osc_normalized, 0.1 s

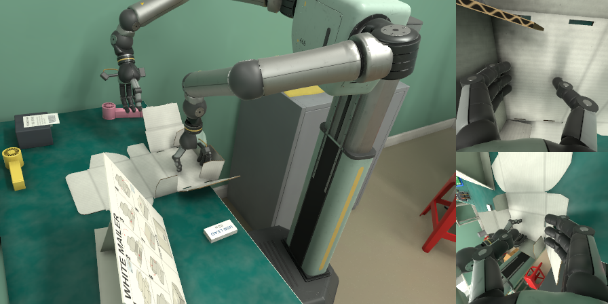R 613 -268 971, -10 60 -79, 17 -77 -61, 44, tips 0 -32 144, 23 30 147, 0 30 147, -23 30 147. L 450 -93 820, -1 0 -100, 98 19 -1, 70, tips 0 45 144, 23 -43 147, 0 -43 147, -23 -44 147. Base. Camera 771 906 1622, -34 -75 -57, -93 34 12

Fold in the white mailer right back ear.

[0.030, -0.007, -0.126, 0.024, 0.020, 0.010, 0.31, 0.000, 0.000, 0.000, 0.000, 0.000, 0.000, 0.000, 0.000, 0.000, 0.000, 0.000, 0.000, 0.000, 0.000, 0.000, 0.000, 0.000, 0.000, -0.15, 0.000, 0.000, 0.000, 0.000, 0.000, 0.000, 0.000, 0.000, 0.000, 0.000, 0.000, 0.000, 0.000, 0.000, 0.000]
